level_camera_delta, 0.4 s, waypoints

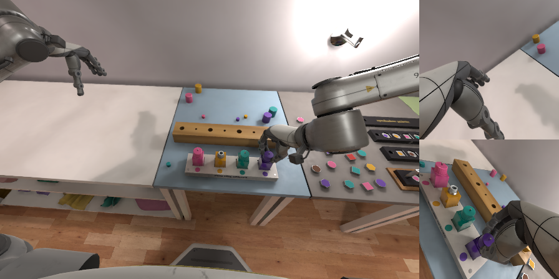R 193 446 306, 0 100 -1, -44 1 90, 21, tips 15 31 134, 26 68 135, 7 69 135, -11 43 68. L -397 304 508, 0 100 0, -7 0 -100, 104, tips 9 10 133, 25 -112 135, 6 -113 135, -11 -113 131. Base. Camera 539, 0 77 64, 100 0 0

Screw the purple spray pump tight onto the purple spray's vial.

R499501501501608499485t502520493i498490497m499489496r500501495 L499501500 B500500500
